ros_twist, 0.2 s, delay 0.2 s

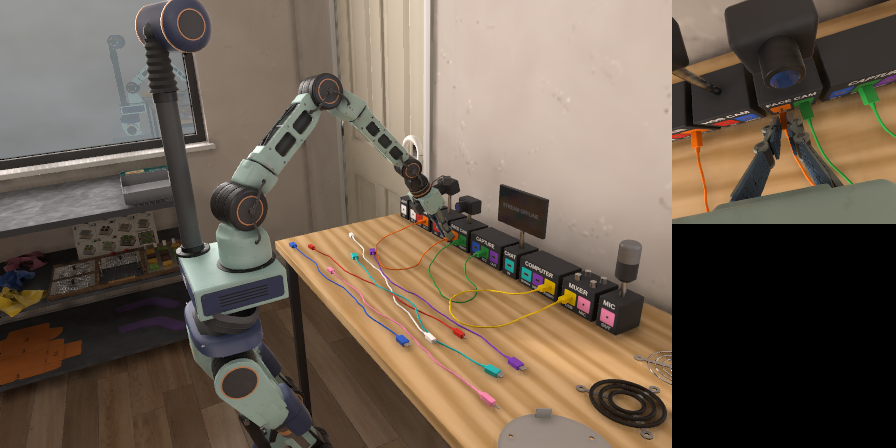R 696 61 59, 51 0 -86, -1 -100 -1, 12. Base. Camera -215 -1141 685, 37 85 -36, 90 -42 -6

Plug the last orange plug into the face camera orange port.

twist: {linear: {x: 0.006, y: 0.000, z: 0.000}, angular: {x: 0.00, y: 0.00, z: 0.00}}
gripper: {position: 0.000}
cmd_vel: {linear: {x: 0.000, y: 0.000}, angular: {z: 0.00}}
